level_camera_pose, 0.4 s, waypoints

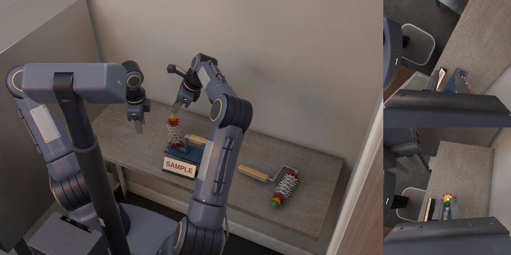R -103 969 1112, -49 87 9, 17 0 98, 14. L -223 983 1039, 0 100 0, 7 0 100, 38. Base. Camera 1192, -3 69 72, 100 4 0
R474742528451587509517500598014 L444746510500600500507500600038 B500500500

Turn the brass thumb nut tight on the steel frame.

R475744528451587509518500598000 L439747504500600500438500579038
